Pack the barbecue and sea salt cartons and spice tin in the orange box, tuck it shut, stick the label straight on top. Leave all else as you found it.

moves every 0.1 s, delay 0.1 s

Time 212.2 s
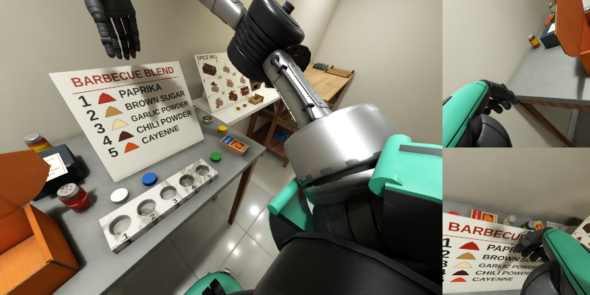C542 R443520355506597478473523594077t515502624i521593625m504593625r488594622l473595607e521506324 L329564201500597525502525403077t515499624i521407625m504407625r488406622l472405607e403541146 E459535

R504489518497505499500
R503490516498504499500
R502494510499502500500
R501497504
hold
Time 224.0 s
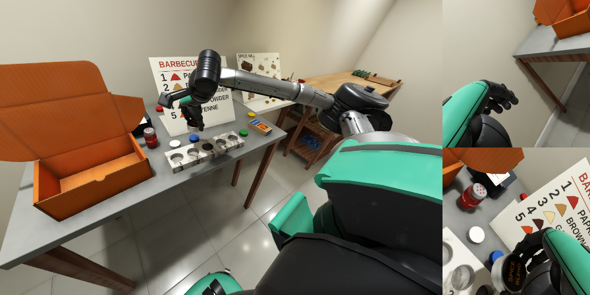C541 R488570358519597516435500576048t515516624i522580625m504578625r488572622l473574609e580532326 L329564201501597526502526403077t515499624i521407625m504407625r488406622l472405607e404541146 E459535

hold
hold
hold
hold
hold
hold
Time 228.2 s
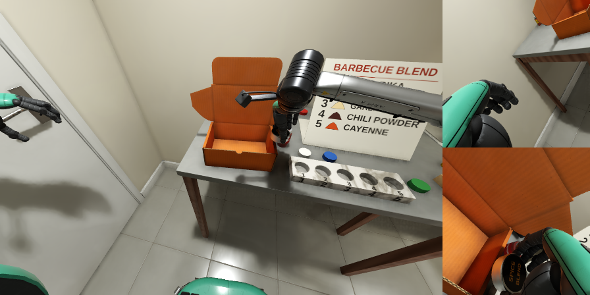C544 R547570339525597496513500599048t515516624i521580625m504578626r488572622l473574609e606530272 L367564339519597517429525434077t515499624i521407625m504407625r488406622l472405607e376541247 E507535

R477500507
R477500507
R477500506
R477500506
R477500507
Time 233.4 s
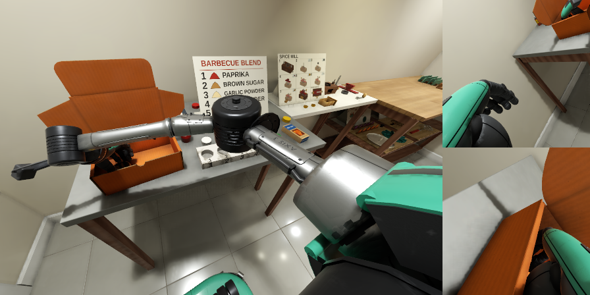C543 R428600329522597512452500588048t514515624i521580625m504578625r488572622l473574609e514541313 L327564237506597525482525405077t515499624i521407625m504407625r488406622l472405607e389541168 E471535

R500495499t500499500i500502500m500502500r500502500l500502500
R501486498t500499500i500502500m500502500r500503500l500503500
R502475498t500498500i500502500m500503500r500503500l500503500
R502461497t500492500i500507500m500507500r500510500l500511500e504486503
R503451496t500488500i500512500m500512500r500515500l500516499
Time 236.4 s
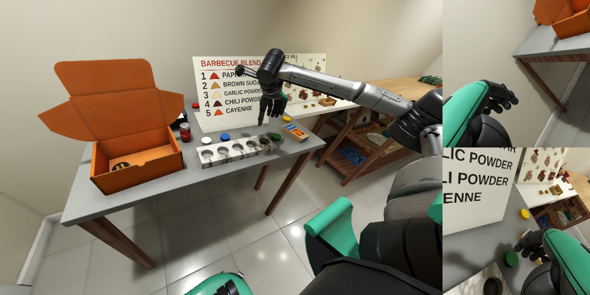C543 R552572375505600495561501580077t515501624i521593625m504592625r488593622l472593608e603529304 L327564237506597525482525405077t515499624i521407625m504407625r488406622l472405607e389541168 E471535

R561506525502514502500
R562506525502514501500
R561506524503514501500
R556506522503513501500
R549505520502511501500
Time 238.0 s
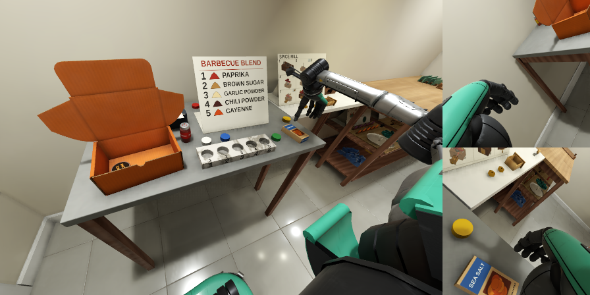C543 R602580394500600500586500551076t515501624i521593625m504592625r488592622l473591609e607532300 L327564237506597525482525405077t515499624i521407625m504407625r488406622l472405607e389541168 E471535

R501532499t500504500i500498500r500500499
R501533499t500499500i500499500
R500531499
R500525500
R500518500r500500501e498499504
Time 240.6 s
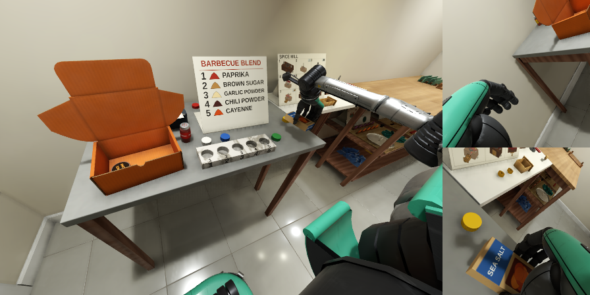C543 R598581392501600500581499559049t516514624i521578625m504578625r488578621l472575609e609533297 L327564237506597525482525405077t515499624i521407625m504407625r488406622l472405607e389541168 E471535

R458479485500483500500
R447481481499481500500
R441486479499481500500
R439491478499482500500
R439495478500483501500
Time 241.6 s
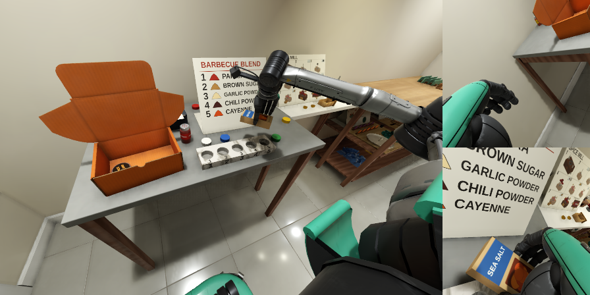C542 R540571373501600501532499595049t516514624i521578625m504578625r488578621l472575609e605530302 L327564238506597525482525405077t515499624i521407625m504407625r488406622l472405607e389541168 E471535

R439499478499484501500r500498500l501499500
R439498478500484501500
R439499477500484501500
R439500477500484501500
R439500477500484501500
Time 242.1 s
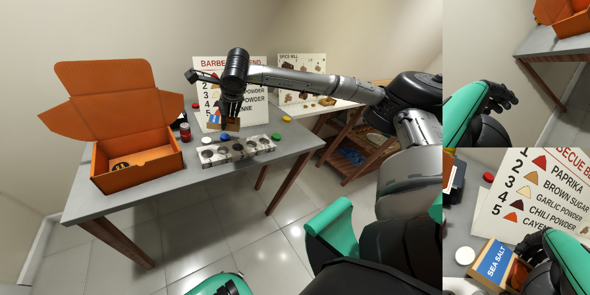C543 R508570361501600500504500600049t516514624i521578625m504578625r488578622l473575609e592525312 L327564237506597525482525405077t515499624i521407625m504407625r488406622l472405607e389541168 E471535

R439500478499484500500e461491517
R439500478499484500500e457491515
R439499477500484501500e457492512
R439500476500484501500
R440500478500484501500
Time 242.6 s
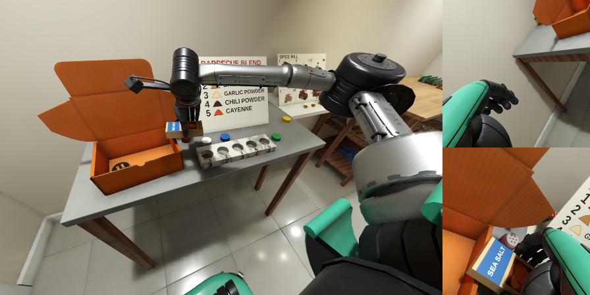C543 R479571351501600500478500597049t516514624i521578625m504578625r488578622l473575609e570521321 L327564237506597525482525405077t515499624i521407625m504407625r488406622l472405607e389541168 E471535

R445501480500485501500
R453501482500488501500
R465500486500491501500
R477499492500494501500
R489499497500497501500
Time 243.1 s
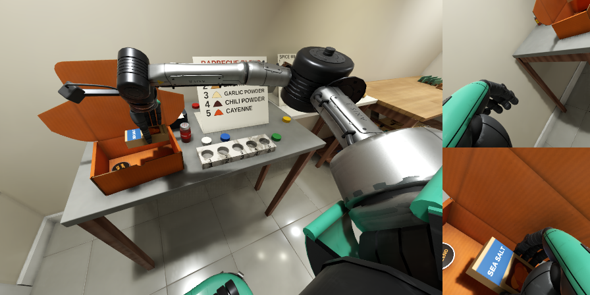C543 R452571341501600500455500589049t516514624i521578625m504578625r488578622l473575609e549520323 L327564237506597525482525405077t515499624i521407625m504407625r488406622l472405607e389541168 E471535

hold
R501500500
hold
R501502500
R501511500
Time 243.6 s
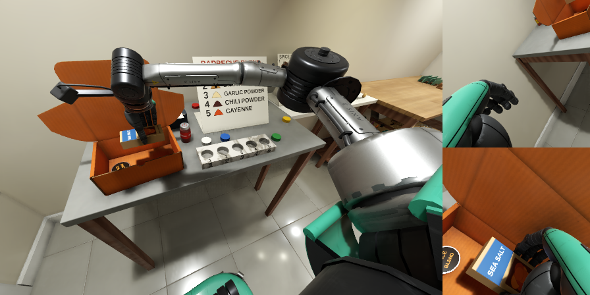C543 R449571340500600500453500588049t516514624i521578625m504578625r488578622l473575609e547521323 L327564237506597525482525405077t515499624i521407625m504407625r488406622l472405607e389541168 E471535

R500523500
R500537501
R500545500
R500545500
R500539500
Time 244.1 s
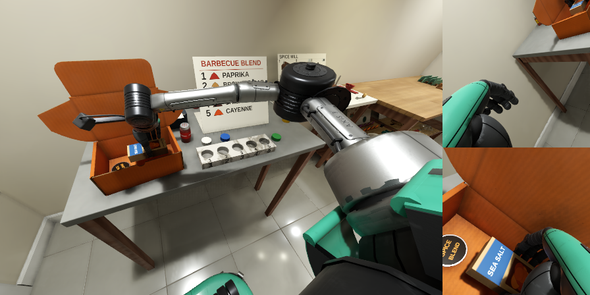C543 R449588340501600500452500588049t516514624i521578625m504578625r488578622l473575609e546527324 L327564237506597525482525405077t515499624i521407625m504407625r488406622l472405607e389541168 E471535

R500529500
R500519499l499499500
R500508500
hold
R500500500
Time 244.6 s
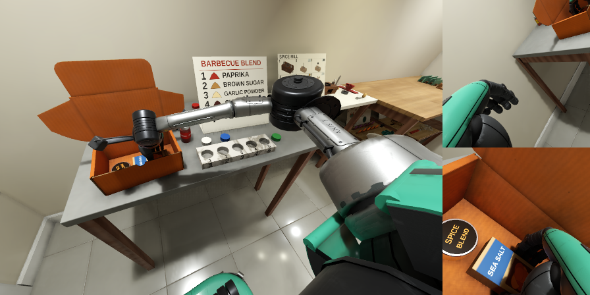C543 R449599340501600500452500588049t516514624i521578625m504578625r488578622l472575609e545533324 L327564237506597525482525405077t515499624i521407625m504407625r488406622l472405607e389541168 E471535

hold
Rt499514498i500493499m500496499r500499500
R501499500t500505500i500498500m500499500
R501498500t500499500i500501500m500501500r500501500l500501500
R500497500t500499500i500501500m500501500l500502500
R500495500t500499500i500502500m500502500r500502500l500503500
R501488499t500498500i500502500m500502500r500503500l500503500
R501478498t500495500i500506500m500505500r500507500l500506500
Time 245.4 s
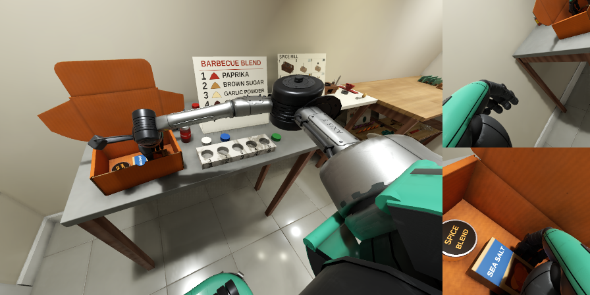C543 R449598340501600500452500588054t516511624i521580625m504580625r488579622l472577609e545533324 L327564237506597525482525405077t515499624i521407625m504407625r488406622l472405607e389541168 E471535

R502464497i500506500m500506500r500507500l501510500
R505453496l501508500
R515448497t499499500
R527450500e527475497
R542458504l499501500e543482496
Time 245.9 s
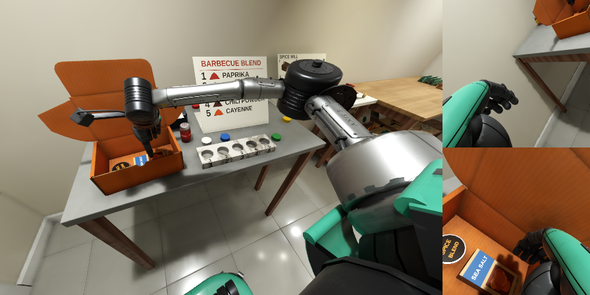C543 R451582339500600500453500588065t516507624i521586626m504586625r488587622l473587609e550524324 L327564237506597525482525405077t515499624i521407625m504407625r488406622l472405607e389541168 E471535

R552467508e552491494
R558479515500500499500e556498490
R559487521l500501500
R559492524
R558498523
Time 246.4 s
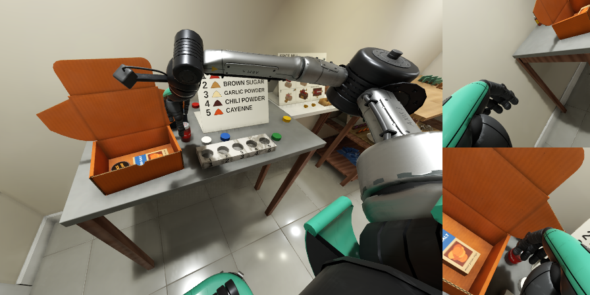C543 R475564343500600501453499588065t515506624i521587626m504586625r488587622l472589609e576519319 L327563237506597525482525405077t515499624i521407625m504407625r488406622l472405607e389540168 E471535

R552497522
R544497519
R532498515
R521498510
R510499504
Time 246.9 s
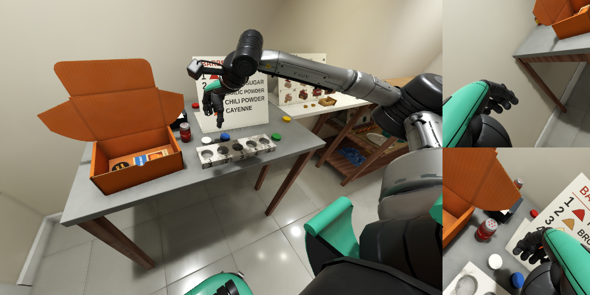C543 R503562354500600500453500588065t515506624i521587626m504586625r488587622l473589609e596525309 L327564237506597525482525405077t515499624i521407625m504407625r488406622l472405607e389541168 E471535

R504499501
hold
hold
L500499500
R500494500e500498500 L500494499e500500502
R500486500e499495500 L500486498e500497503
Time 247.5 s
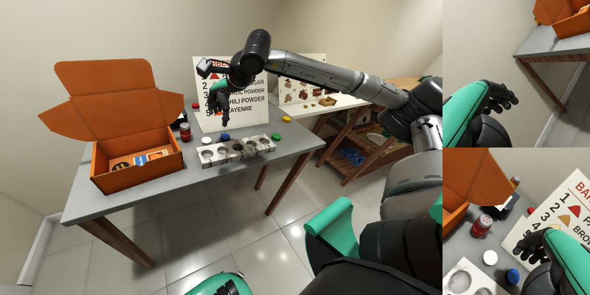C543 R505562355500600500453500588065t515506624i521587626m504586625r488587622l473589609e598526308 L327564237506597525482525405077t515499624i521407625m504407625r488406622l472405607e389541168 E471535

R501478499501500500500e498493500 L501478498501500501500e500493504
R501474499e498490499 L501474498e500488505
R500474499e498485499 L500473499e500485506
R500480500e498486499 L500480499e500487506
R500482501e499487498 L500483500e500488505
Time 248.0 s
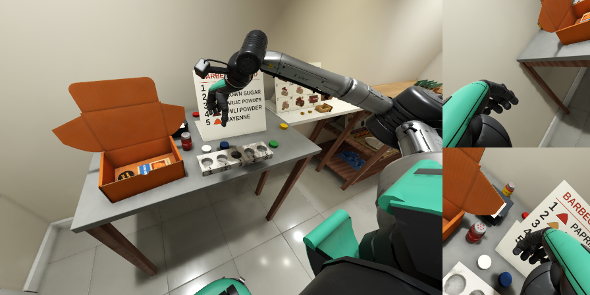C541 R504560358500600501452499588065t515506624i521587626m504586625r488587622l473589609e595530311 L325562240505597526481526405077t515499624i521407625m504407625r488406622l472405607e387544173 E471535

R500483501e499486498 L500483500e501487505
R500481500e499485498 L499481500500499500500e501486507
R500479500e498483498 L500479500e500484508
R500478500e498483498 L500478500e500483509
R500482500e498485498 L500482500e501484509
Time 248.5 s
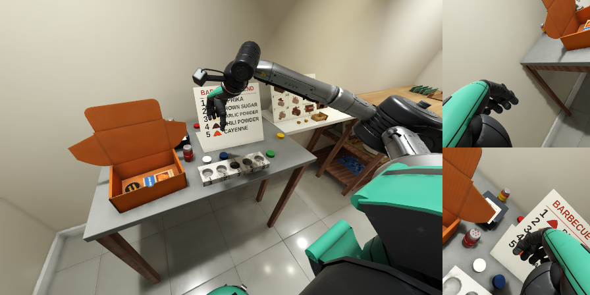C539 R501562363500600501452499588065t515506624i521587626m504586625r488587622l473589609e592535314 L323564244505597525482526405077t515499624i521407625m504407625r488406622l472405607e385551180 E471535

R500489501499500500500e499489498 L500488500499500500500e501488509
Re499498499 L499496501e500496507
Le499501504
L500502500
hold
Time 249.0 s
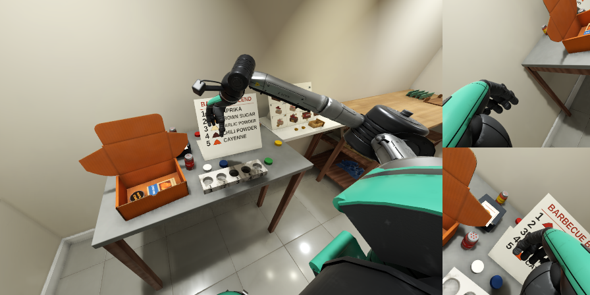C538 R500566365500600500452500588065t515506624i521587626m504586625r488587622l473589609e590540316 L322568246505597524482525405077t515499624i521407625m504407625r488406622l472405607e384555186 E471535

hold
hold
L501498502500500499500
L501496506500498499500
L501493511499497498500
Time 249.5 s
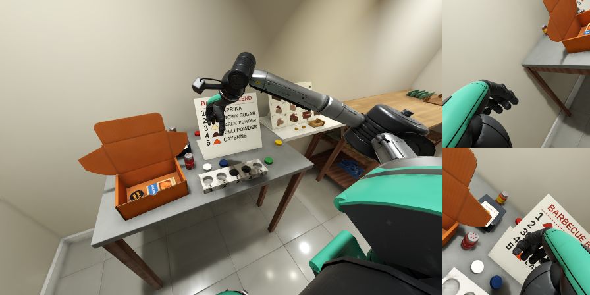C538 R500565365500600500452500588065t515506624i521587626m504586625r488587622l473589609e590540316 L322567246505597525482525405077t515499624i521407625m504407625r488406622l472405607e384555186 E471535

L501490516499495497500e498493503
L502487520499493496500e497490502
L503485524498491495500e497488502
L504484527498489494500e497489503
L505483530499488494500e497488502
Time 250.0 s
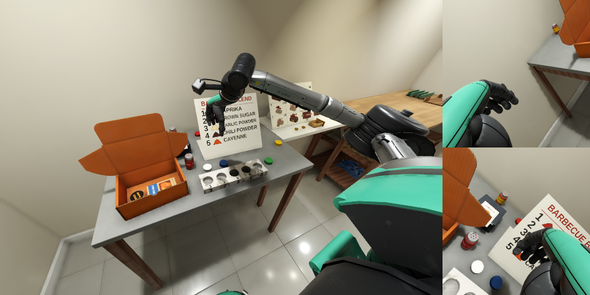C538 R500565365500600500452500588065t515506624i521587626m504586625r488587622l473589609e590540316 L323563254508597523492524403077t515499624i521407625m504407625r488406622l472405607e383551188 E471535

L506483531500487493500e497487501
L506483530500485491500e498487501
L507485529501484490500e499487498
L507486528502483489500e499486497
L507489526502483488500e500486496
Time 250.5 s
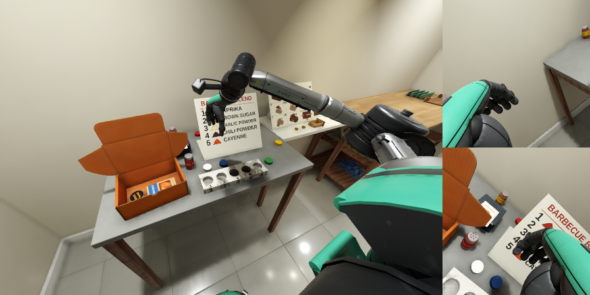C538 R500565365500600500452500588065t515506624i521587626m504586625r488587622l473589609e590540316 L326554271517596524521520404077t515499624i521407625m504407625r488406622l472405607e382544189 E471535

L506492523503482487500e500487494
L505496520504482487500e499489494
L503498517504483487500e500490494
L503499514504484487500e501491493
L502501511504485487500e501493493
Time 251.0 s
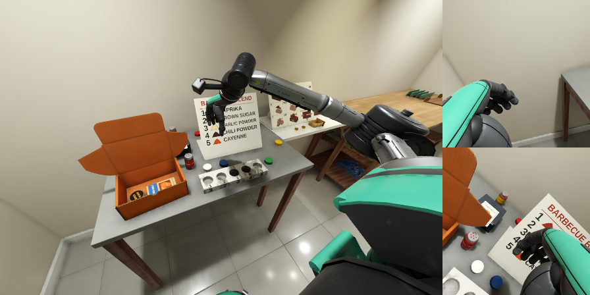C538 R500565365500600500452500588065t515506624i521587626m504586625r488587622l473589609e590540316 L330550283530589535554515417077t515499624i521407625m504407625r488406622l472405607e382538187 E471535

L501502508504486487500e501495494
L500503506504488489500e501497494
L500503505504490491500e501496493
L500504504503492492500e501497495
L499502502502494494500e501498497
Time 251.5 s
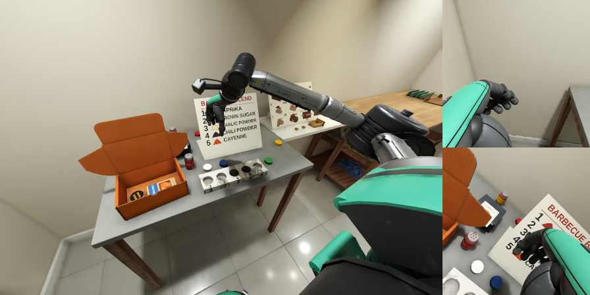C538 R500565365500600500452500588065t515506624i521587626m504586625r488587622l473589609e590540316 L331551288537580547573507432077t515499624i521407625m504407625r488406622l472405607e382536184 E471535

L500501501501497496500
L500500500
hold
hold
hold
B502498497
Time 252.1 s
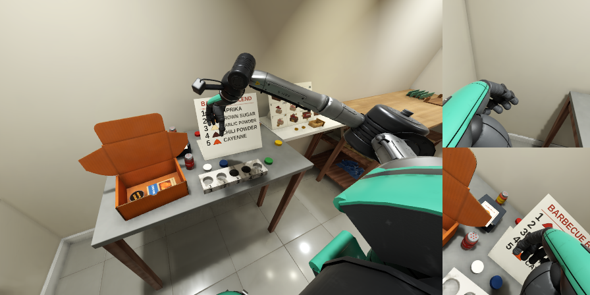C538 R500566365500600500452500588065t515506624i521587626m504586625r488587622l473589609e590540316 L331552289540575552578503437077t515499624i521407625m504407625r488406622l472405607e383535183 E471535

B506492491
B511485484
B517479476
B522472469
B526466462
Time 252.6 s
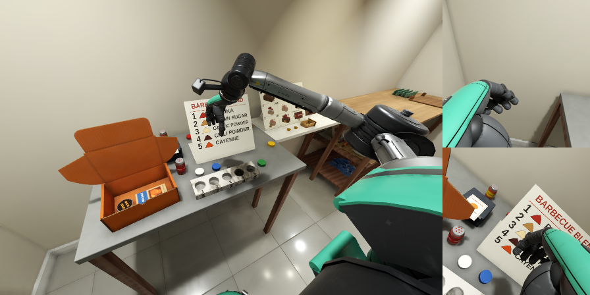C538 R500565365500600500452500588065t515506624i521587626m504586625r488587622l473589609e588540316 L331552289540575553578503437077t515499624i521407625m504407625r488406622l472405607e383535181 E471535

B529461457
B533456451
B535452447
B537449443
B539446441
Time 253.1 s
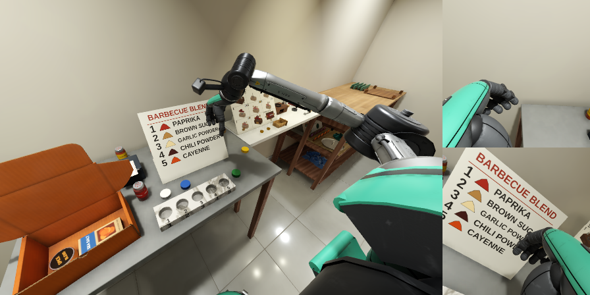C538 R500565365500600500452500588065t515506624i521587626m504586625r488587622l473589609e591540317 L331552289540575552578503437077t515499624i521407625m504407625r488406622l472405607e383535184 E471535

B541444439
B541444439
B540445440
B538447442
B537450444
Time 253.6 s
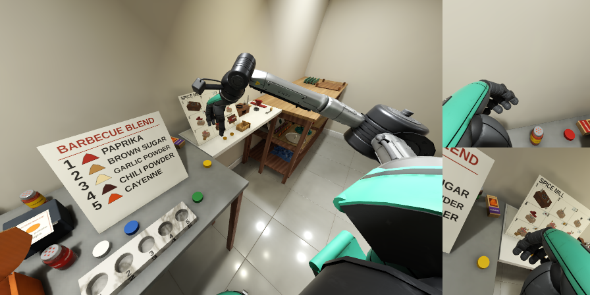C538 R500566365500600500452500588065t515506624i521587626m504586625r488587622l473589609e587540314 L331552289540576552578502437077t515499624i521407625m504407625r488406622l472405607e382535177 E471535

B535453448
B532457452
L500500498500499500500 B528462458
B525467464
B521473470
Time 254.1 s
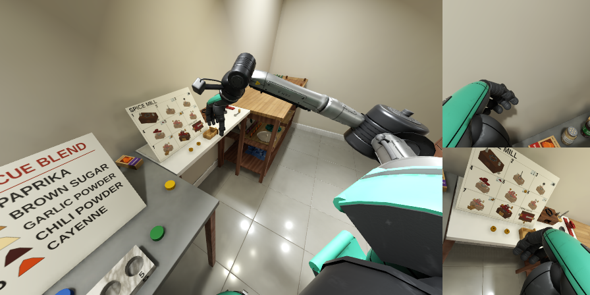C538 R500566365500600500452500588065t515506624i521587626m504586625r488587622l473589609e588540314 L331552289539576552578502438077t515499624i521407625m504407625r488406622l472405607e382535179 E471535

L499499497 B515480477
B510488485
B505494493
hold
hold
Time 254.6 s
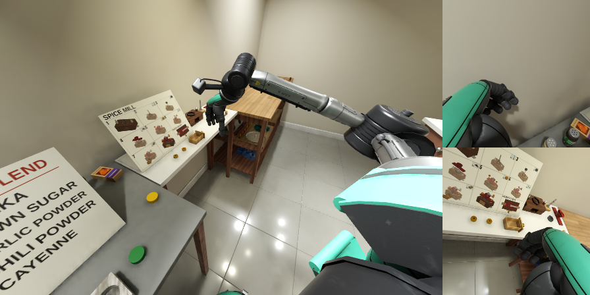C538 R500566365500600500452500588065t515506624i521587626m504586625r488587622l473589609e590540315 L330552289539576552578502438077t515499624i521407625m504407625r488406622l472405607e382535182 E471535

hold
hold
hold
E505501
E526504
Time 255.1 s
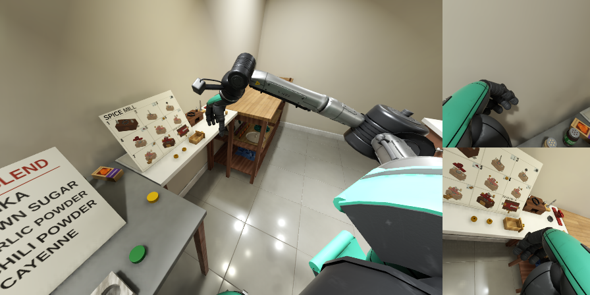C538 R500566365500600500452500588065t515506624i521587626m504586625r488587622l473589609e590540316 L330552289539576552578503438077t515499624i521407625m504407625r488406622l472405607e383535183 E471535

E558508
E592512
E617515
E625517
E615516
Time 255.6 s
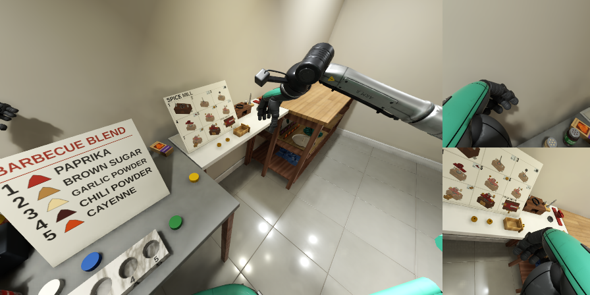C540 R543564359500600500482500598065t515506624i521587626m504586625r488587622l473589609e613539285 L358551339554576538555503417077t515499624i521407625m504407625r488406622l472405607e375534223 E489538

E586512
E551507
hold
hold
hold
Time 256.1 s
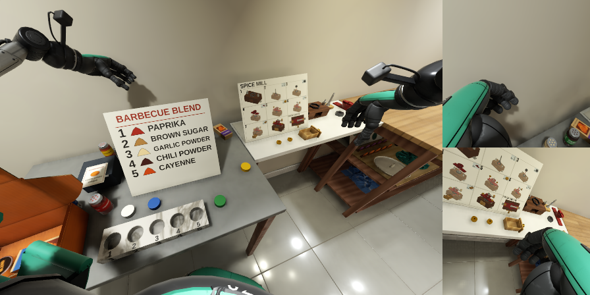C544 R595563331500600500525500597065t515506624i521587626m504586625r488587622l473589609e628537233 L419549391564576511514503401077t515499624i521407625m504407625r488406622l472405607e385533278 E514541

hold
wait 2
L500510501t500498500i500501500r500503500l501502501
L500523502t500493501i500504501m500502500
L499538502t500498500i500502500r500502500
L499547503m500502500l500501500
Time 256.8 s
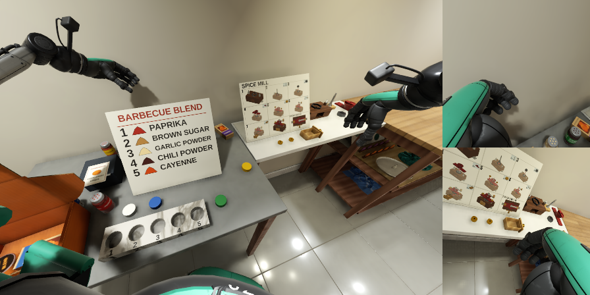C544 R595563330500600500525500597065t515506624i521587626m504586625r488587622l473589609e627537233 L420554392564576511514503401074t515497624i521409625m504407625r488408622l473407608e385534279 E514541

L499552504
L499553504
L500551503
L500548502
L501544502
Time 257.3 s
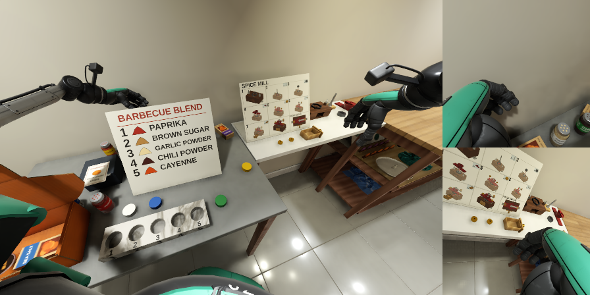C544 R595563330500600500525500597065t515506624i521587626m504586625r488587622l473589609e628537233 L420580393565575511514502401072t515497624i521409625m504409625r488409622l473408608e386539279 E514541

L502541503
L504537504
L506534504
L506531503e508510509
L505529502500500501500e508509509
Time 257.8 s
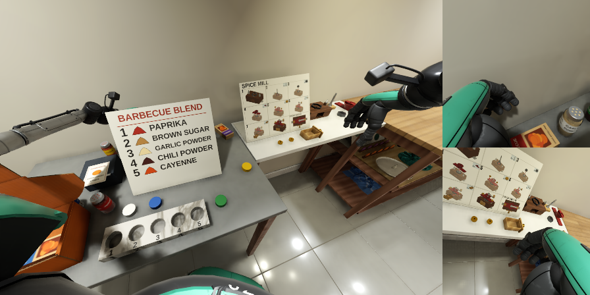C544 R595563330500600500525500597065t515506624i521587626m504586625r488587622l473589609e628537233 L422602395565575511514502401072t515497624i521409625m504409625r488409622l473408608e390546284 E514541

L504524502
L504520501
L502511501
hold
hold
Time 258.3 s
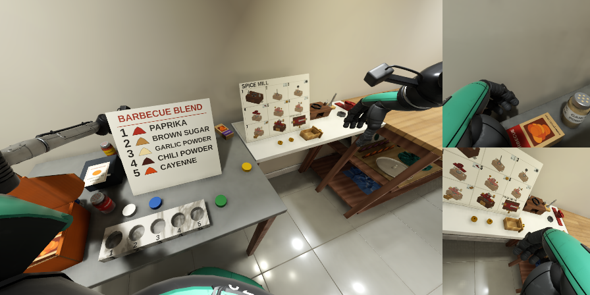C544 R595563330500600500525500597065t515506624i521587626m504586625r488587622l473589609e628538233 L424614396564576511514502401072t515497624i521409625m504409625r488409622l473408608e393550287 E514541

L500499500
L500500500
L501506501500501500500
L503512502
L505518502500501500500
L505521501500501500500
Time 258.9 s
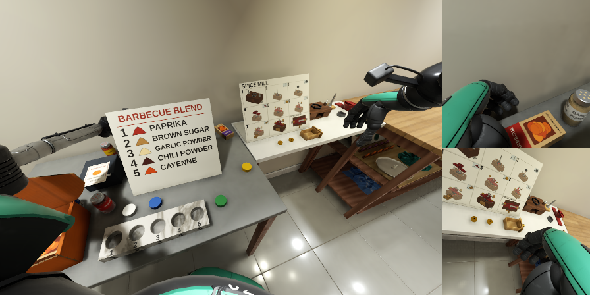C544 R595563330500600500525500597065t515506624i521587626m504586625r488587622l473589609e628538233 L424617396564576510513503401072t515497624i521409625m504409625r488409622l473408608e394552288 E514541

L504521501
L503520500
L501517500
L501513500
L501507500
